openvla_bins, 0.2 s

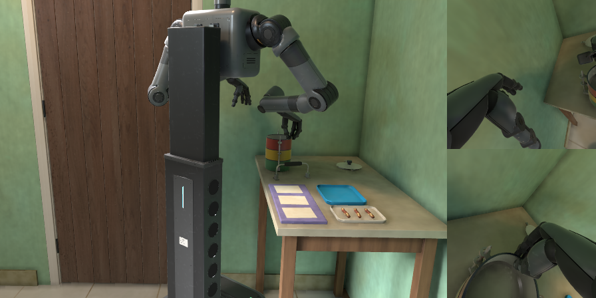R 316 -62 1805, -2 97 23, 93 -7 37, 3, tips 17 35 123, 24 55 125, 6 55 124, -13 50 121. L 87 -226 1893, -2 97 24, -63 17 -76, 96, tips 17 13 122, 29 -106 123, 6 -107 125, -18 -107 121. Base. Camera 1343, 2 -97 -24

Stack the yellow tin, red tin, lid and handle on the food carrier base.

128 105 122 128 128 128 69 128 119 128 129 137 127 128 137 128 127 140 128 128 128 128 128 128 128 255 128 128 128 128 128 128 128 128 128 128 128 128 128 128 128
